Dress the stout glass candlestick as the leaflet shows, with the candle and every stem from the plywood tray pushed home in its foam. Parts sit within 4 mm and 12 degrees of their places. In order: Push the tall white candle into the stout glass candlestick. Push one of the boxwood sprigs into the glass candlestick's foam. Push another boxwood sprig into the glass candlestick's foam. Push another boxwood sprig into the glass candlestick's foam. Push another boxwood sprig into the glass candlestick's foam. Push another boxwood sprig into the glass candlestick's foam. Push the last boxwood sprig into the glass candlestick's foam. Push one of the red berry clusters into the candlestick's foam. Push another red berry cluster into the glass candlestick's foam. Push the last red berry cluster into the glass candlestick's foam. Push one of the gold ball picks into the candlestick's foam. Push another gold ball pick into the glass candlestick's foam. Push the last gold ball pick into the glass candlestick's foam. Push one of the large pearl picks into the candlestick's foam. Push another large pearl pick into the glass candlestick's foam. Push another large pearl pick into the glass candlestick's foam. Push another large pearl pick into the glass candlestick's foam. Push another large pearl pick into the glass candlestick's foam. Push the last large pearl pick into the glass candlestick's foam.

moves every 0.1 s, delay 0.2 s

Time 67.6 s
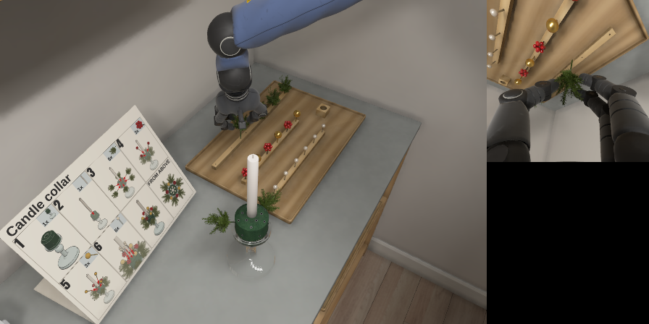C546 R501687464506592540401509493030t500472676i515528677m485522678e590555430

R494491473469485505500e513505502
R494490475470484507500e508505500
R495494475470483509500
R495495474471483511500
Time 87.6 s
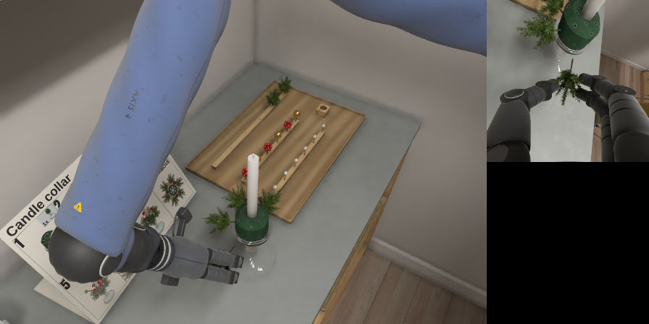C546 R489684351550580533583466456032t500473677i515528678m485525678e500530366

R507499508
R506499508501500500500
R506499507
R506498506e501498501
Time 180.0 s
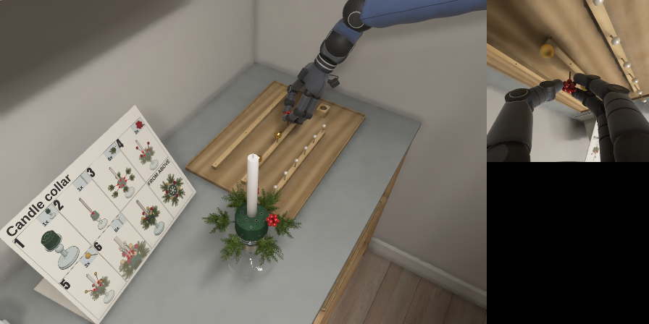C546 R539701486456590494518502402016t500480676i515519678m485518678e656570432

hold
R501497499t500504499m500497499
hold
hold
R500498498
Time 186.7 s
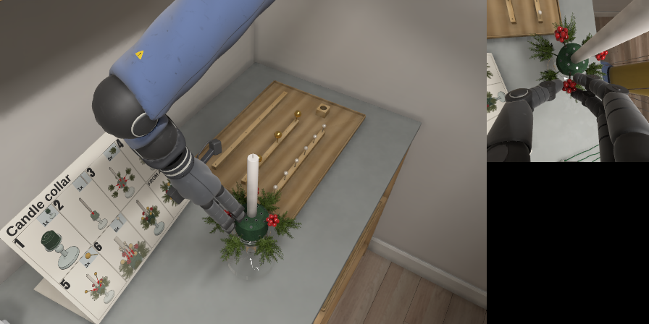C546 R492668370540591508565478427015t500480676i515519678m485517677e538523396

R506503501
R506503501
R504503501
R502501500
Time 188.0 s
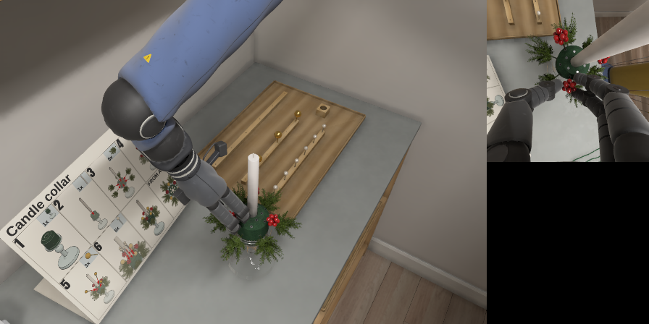C546 R494671372540591508565478427018t500479676i515520678m485518677e540524398

R489468498501504502500i500504500e503480497
R487459503501508504500
R488452509502512506500
R492452517502514508500
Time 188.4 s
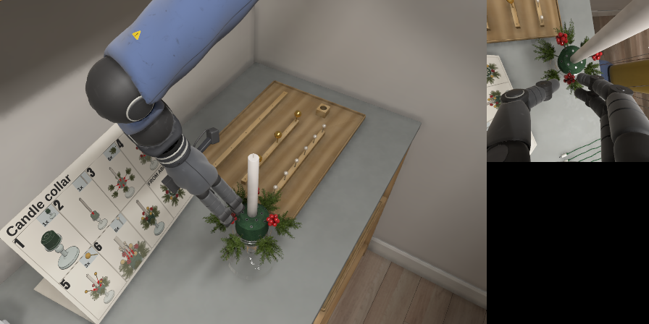C546 R489660371538592508563480425030t500473676i515526678m485525677e540517396

R497458524502515509500
R505469531502517509500e539486524
R510479536503518509500
R515491540503520509500
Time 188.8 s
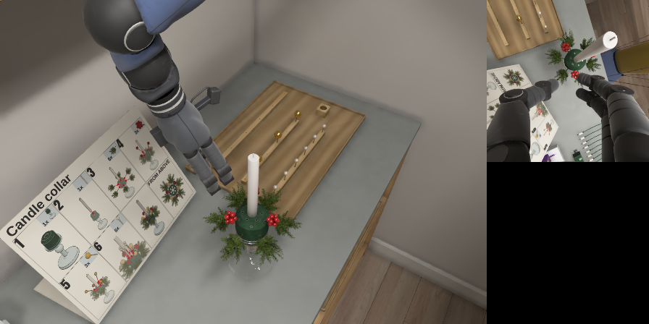C546 R486641378529596504549489414032t500472676i515526678m485527678e553506403

R520501541503522510500
R522510541503524511500
R523516538503525511500e553519529
R522520534503525510500
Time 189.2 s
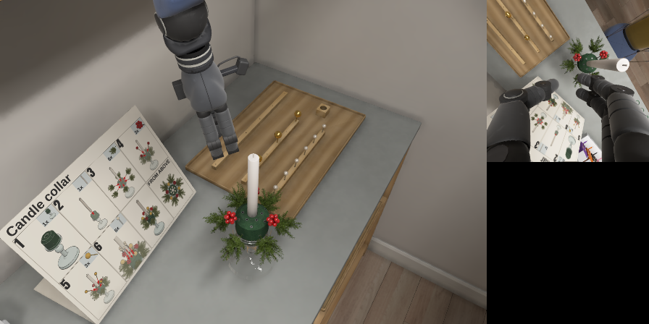C546 R492637395516599502522498402032t500472676i515526678m485527678e575506416

R521522531503525510500
R520525530504526511500
R520527529504526511500
R519530528503526510500e539528514
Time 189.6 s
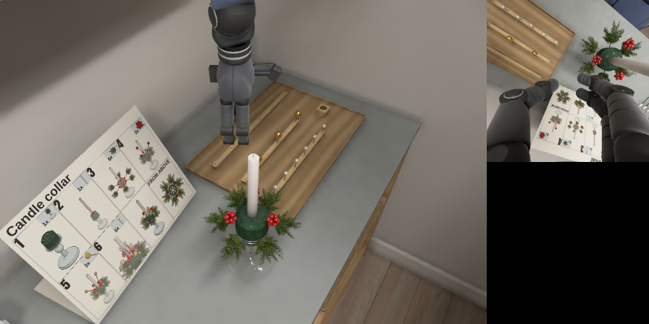C546 R501646411502600503485504401032t500472676i515526678m485527678e597514427

R518532526503525510500e534527511
R517534525504525510500e531527509
R516536525504524509500e525528507
R514538524503523509500e522531506
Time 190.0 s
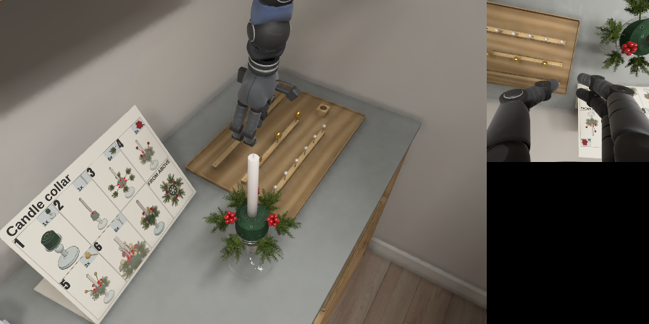C546 R509659424490599510448503415032t500472676i515526678m485527678e613525432

R512541524503523509500e517532505
R510544523504521508500e509532503
R507545521504518507500
R504540516503513506500e507537502
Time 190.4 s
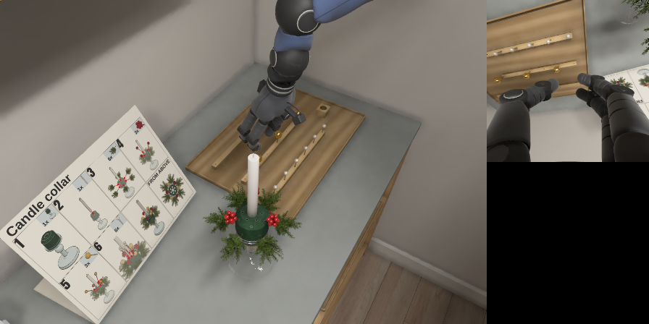C546 R515676435483597520421499438032t500472676i515526678m485527678e622537435

R500532512502508505500e505533500
R499527509501504503500
R498521506
R498510502
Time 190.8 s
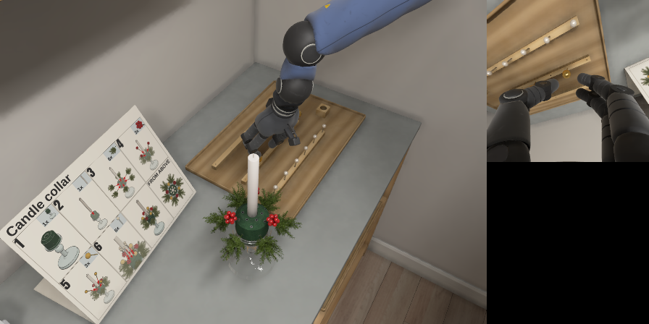C546 R517694444481594527410494456032t500472676i515526678m485527678e624550435

R499502499
hold
hold
hold
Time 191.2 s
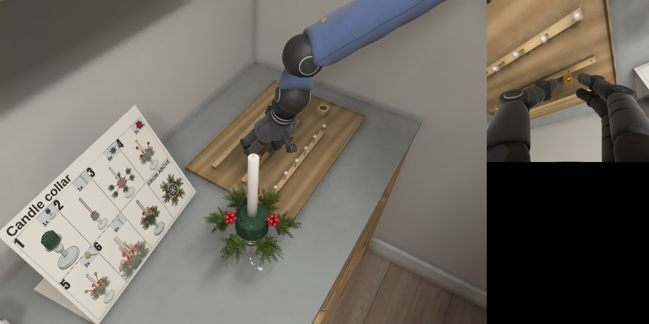C546 R517700446480594528410494457032t500472676i515526678m485527678e623554435

R500499499
R499499499
R499499498
hold
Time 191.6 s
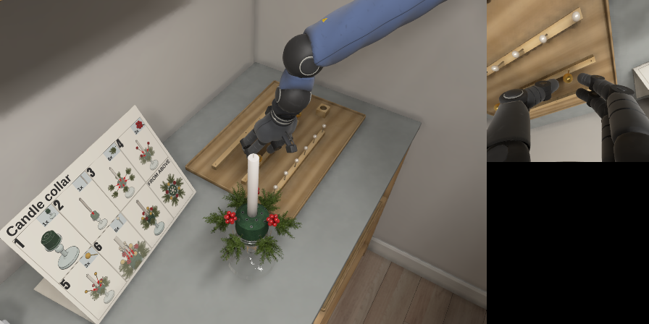C546 R517700446480594528410493457032t500472676i515526678m485527678e623554435

hold
hold
R500501500
R500505502
R499511504
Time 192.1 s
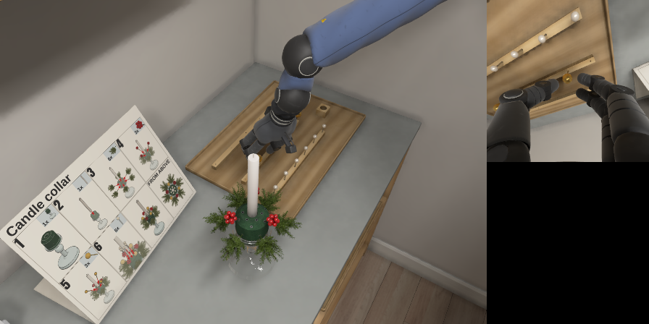C546 R516700446480594528410493457032t500472676i515526678m485527678e622555435

R498515505501501500500
R497515505
R498511503
R499507502
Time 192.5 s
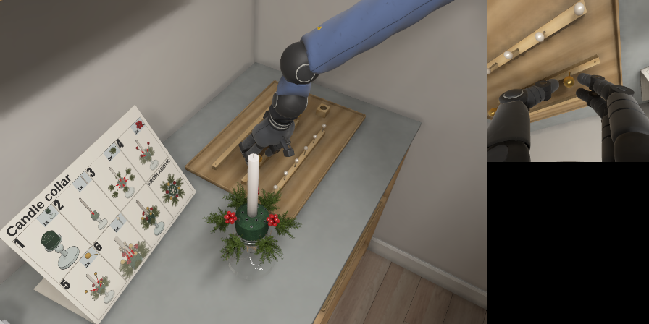C546 R516706448480594528410494457032t500472676i515526678m485527678e620557435

R499502500
R500499499
hold
hold
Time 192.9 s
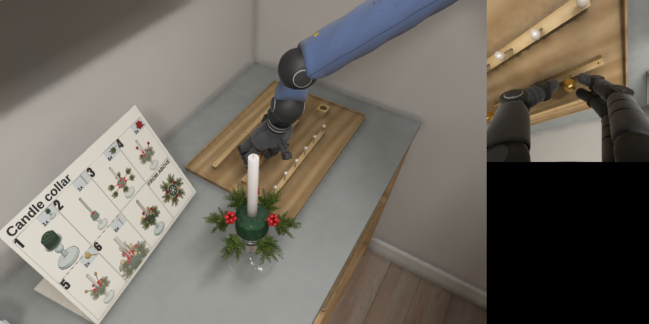C546 R515709449480594529410494458032t500472676i515526678m485527678e619560434

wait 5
Rt500508500i500494500m500493501
Rt500510500m500490501
Rt500505500
Rt500505500i500494500
Rt500502499i500497499m500498499
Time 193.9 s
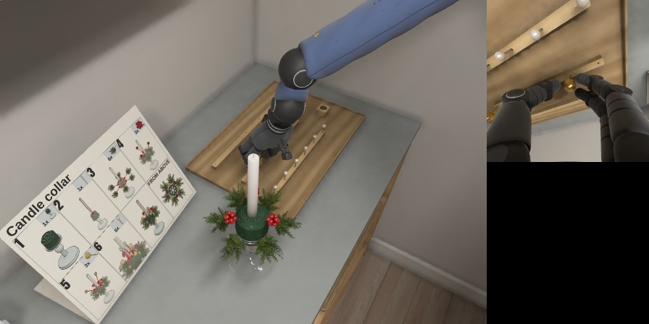C546 R515709449480594529410494457023t500477677i515523678m485522678e619560434

Rt500504499i500497499m500497499
R500496498m500498499
R500495498i500497499m500497499
R501492499t500503499e499496500
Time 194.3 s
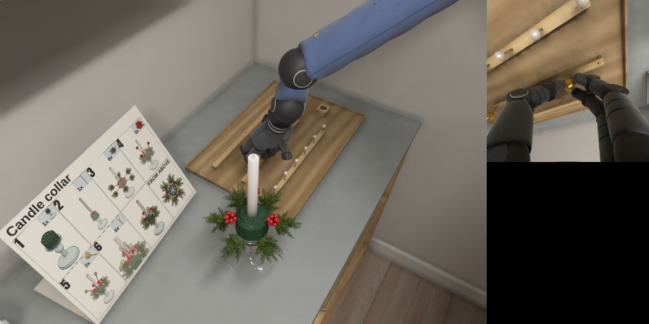C546 R515709449480594529410494457015t500481676i515519678m485517678e619560434

R501488499
R500483498
R501482498
R501482499t500504499
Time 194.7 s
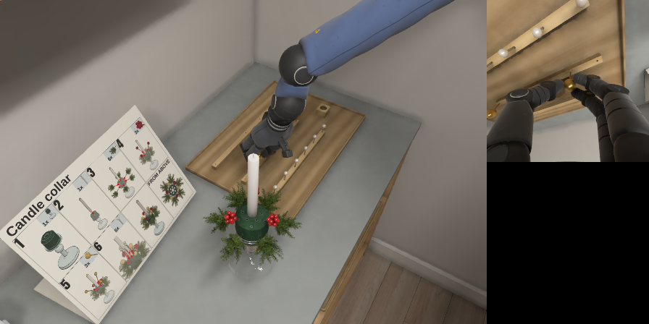C546 R515706449480594529410494458015t500481676i515519678m485517678e619558434

R500485499
R500490499
R500495498i500497499
R500498498
